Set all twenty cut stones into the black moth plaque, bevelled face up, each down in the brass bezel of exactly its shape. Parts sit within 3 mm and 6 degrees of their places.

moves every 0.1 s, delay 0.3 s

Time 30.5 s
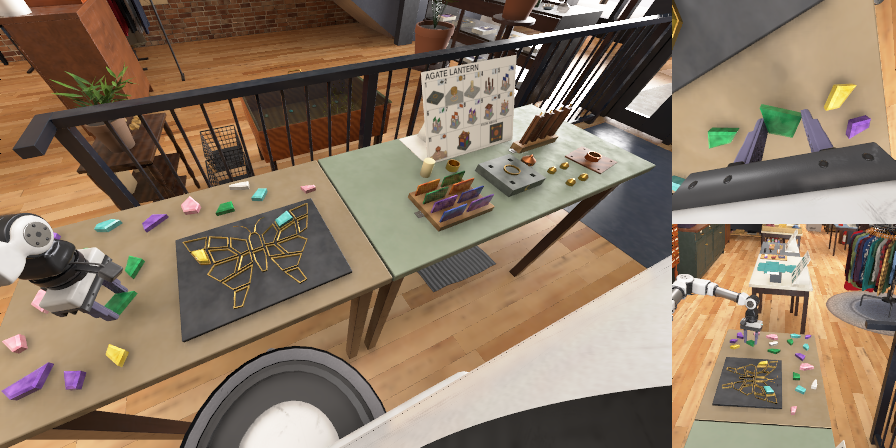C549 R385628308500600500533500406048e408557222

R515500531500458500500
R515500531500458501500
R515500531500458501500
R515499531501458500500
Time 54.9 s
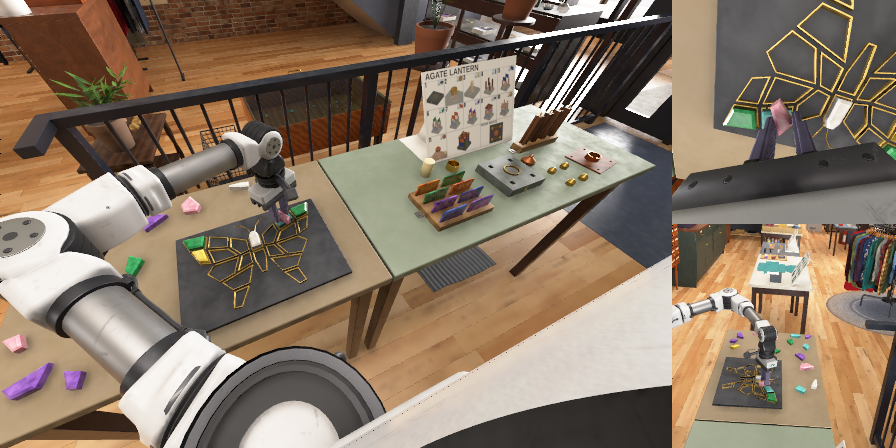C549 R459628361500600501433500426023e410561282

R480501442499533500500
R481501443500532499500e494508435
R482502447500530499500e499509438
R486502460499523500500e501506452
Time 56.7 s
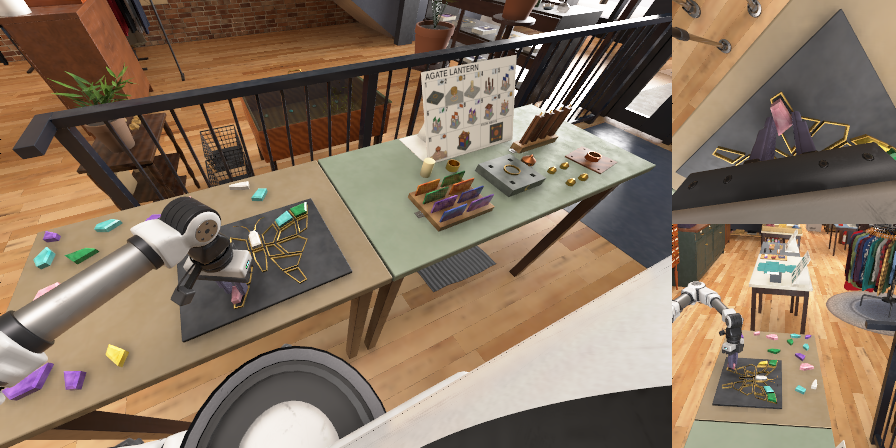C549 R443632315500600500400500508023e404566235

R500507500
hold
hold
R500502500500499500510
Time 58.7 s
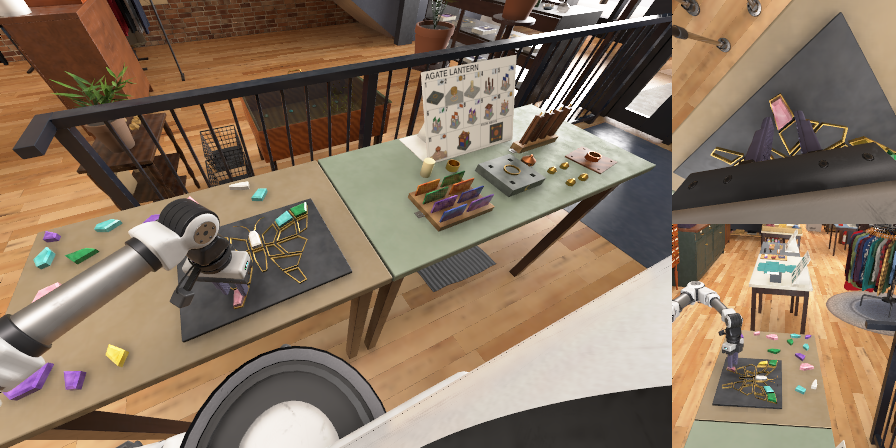C549 R441631314500600500400500503031e404565230

R445499467500467500500
R444501468499466500500
R444502468499466500500
R446504468500467500500
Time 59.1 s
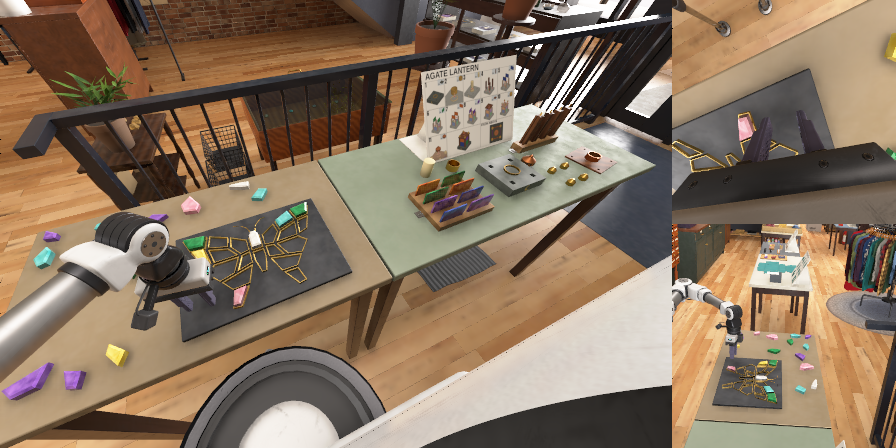C549 R422629302500600501407500463043e411564210

R450506469500470501500
R462506477499478501500
R477506486499486501500
R490506495500493500500
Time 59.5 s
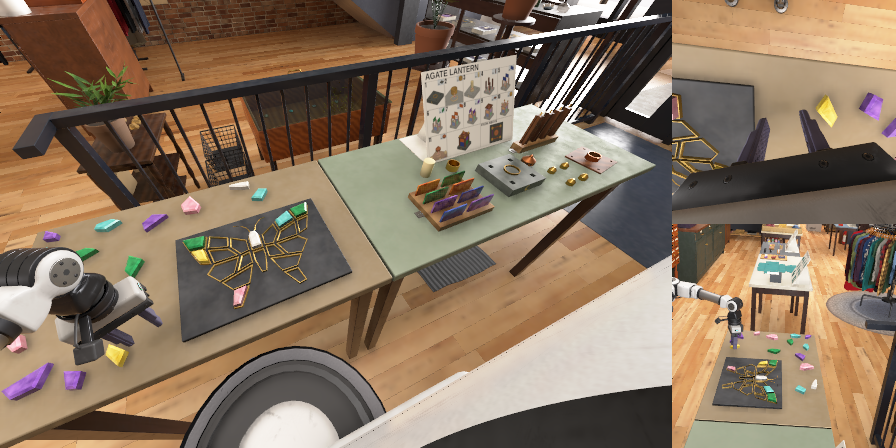C549 R399630288501600501436501423043e417564199

R497506499
hold
R500501500
hold
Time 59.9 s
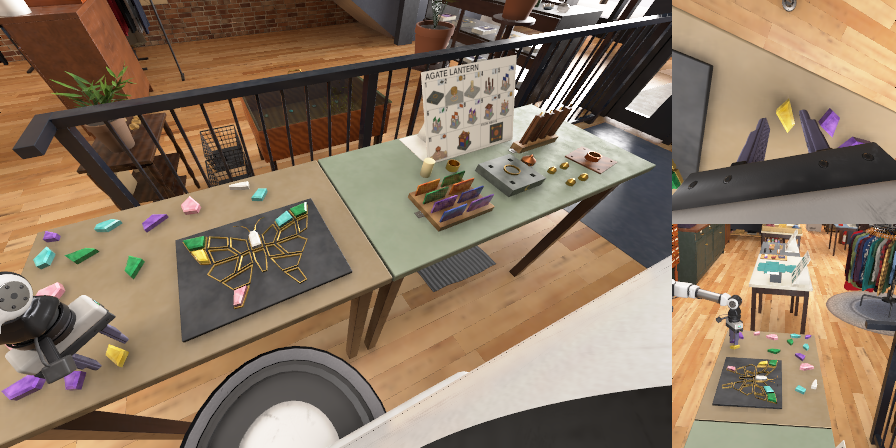C549 R390633283501600500451501413043e418565198

hold
R501507500
R501513500e499510500
R501514500
R500511500
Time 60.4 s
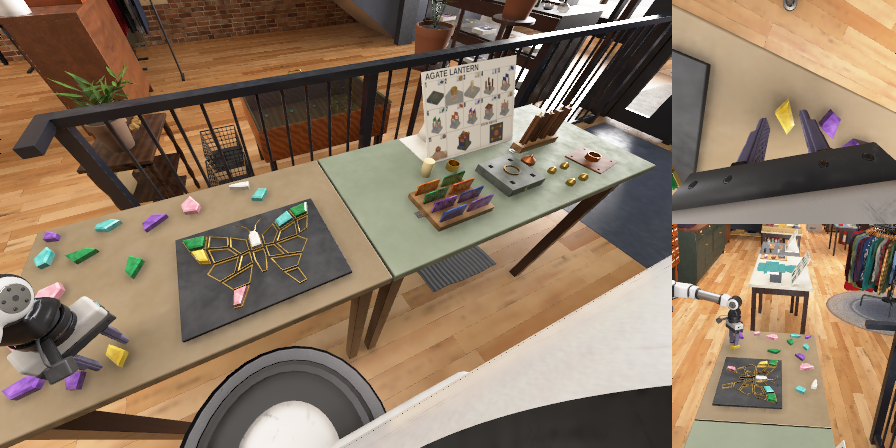C549 R390633283500600500451500413043e418566198

R500506500
R500502500
hold
R500500500500500501469
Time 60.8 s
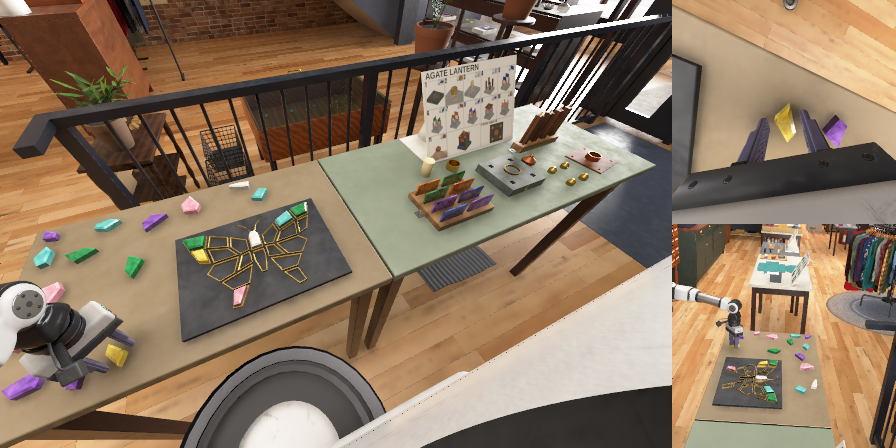C549 R390639283501600500451501413043e418569198

hold
R500500500500500500500
hold
hold
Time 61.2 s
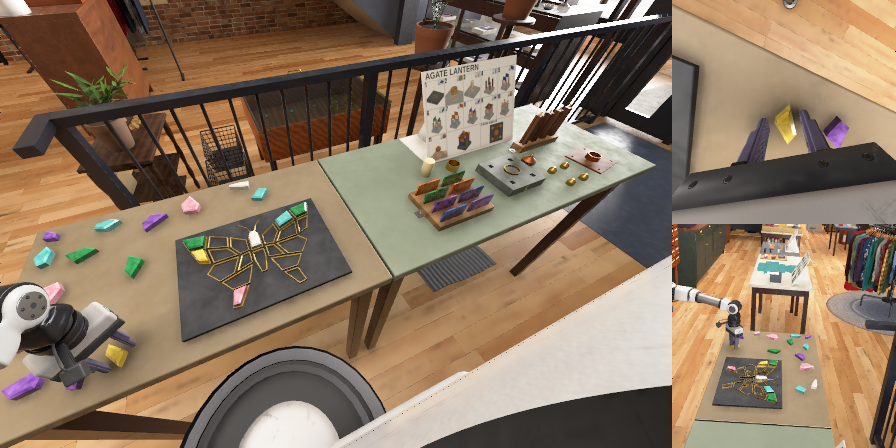C549 R390639283500600500451500413037e418569198

hold
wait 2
R500492500
R501483501
R506478506500496500500
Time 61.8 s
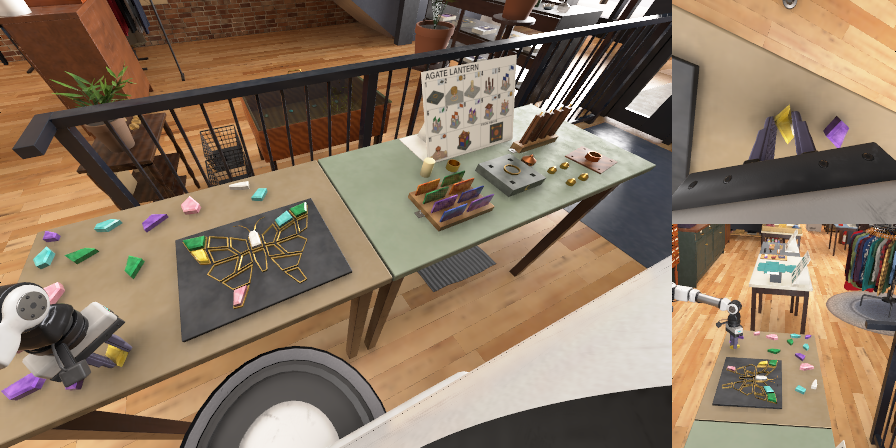C549 R390639283500600500451500413023e418569198

R513477514500490500500
R526482528500481500500
R538489540500473500500
R545495546499469500500
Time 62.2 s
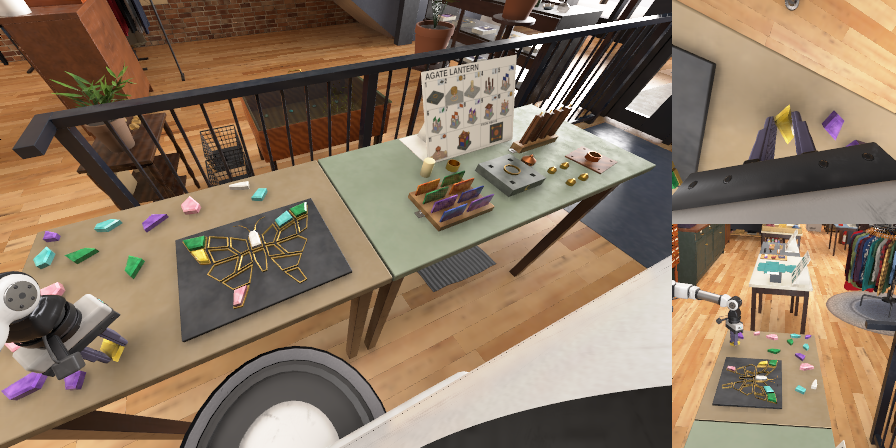C549 R393630286500600500457500410023e417564199

R546498548500467499500
R547500548501466499500
R547500548500466500500
R547500548500466500500
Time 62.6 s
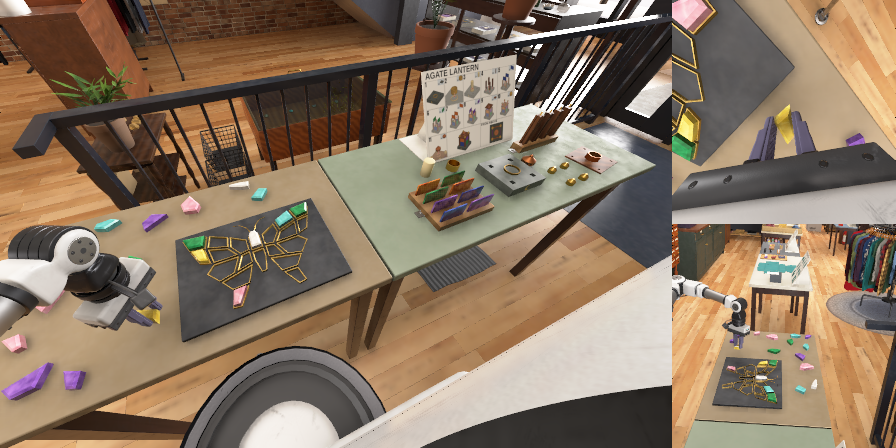C549 R410627304500600500499500400023e410559215

R546500549500466500500
R546500548501466500500
R547500548501466500500
R547500548500466500500
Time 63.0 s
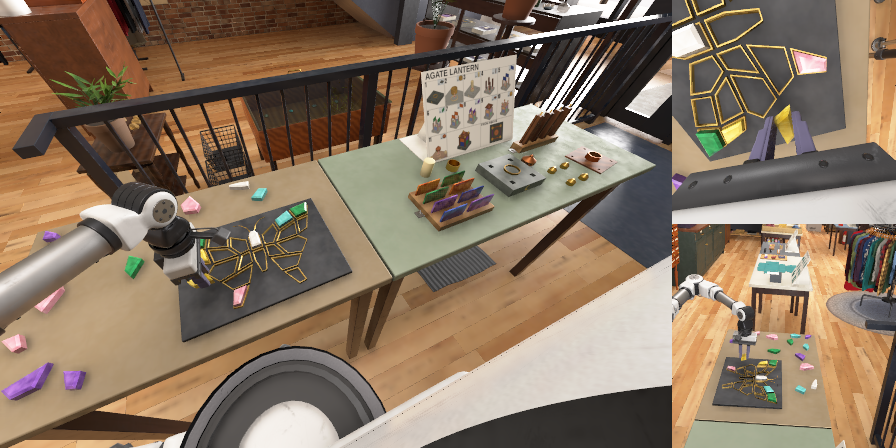C549 R430627325500600499547500412023e405556240

R547500549500466500500
R546500549501466500500
R546500548501467500500
R545501547500467500500
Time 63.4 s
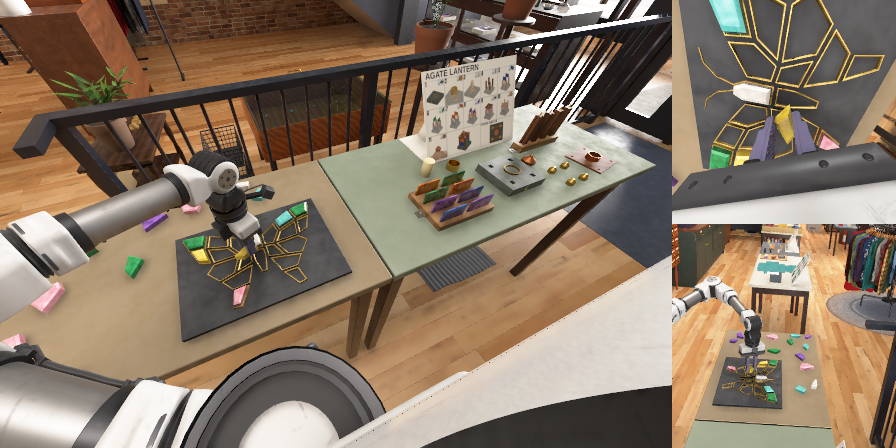C549 R450628346500600499584500445023e408553269

R542502544500469500500e527504553
R531502533501477501500
R519502520501486501500
R508504509501493500500
